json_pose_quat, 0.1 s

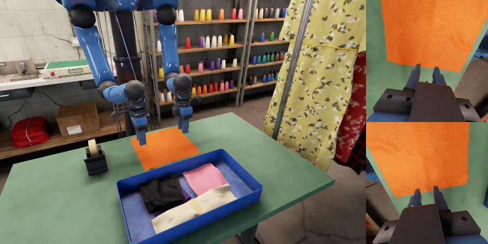R 549 -97 61, 0 0 -100, 100 0 0, 34. L 542 103 62, 0 0 -100, -100 -1 0, 34. Base. Camera 1278 -229 548, -80 36 -49, 42 91 -1
{"right": {"position": [0.549, -0.097, 0.061], "rotation": [0.001, 0.707, 0.707, 0.000], "gripper": 0.034}, "left": {"position": [0.542, 0.103, 0.062], "rotation": [0.001, 0.710, -0.704, -0.002], "gripper": 0.034}, "base": [0.000, 0.000, 0.000]}

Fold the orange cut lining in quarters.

{"right": {"position": [0.550, -0.097, 0.051], "rotation": [0.000, 0.704, 0.710, 0.000]}, "left": {"position": [0.543, 0.101, 0.051], "rotation": [0.001, 0.712, -0.703, -0.002]}}
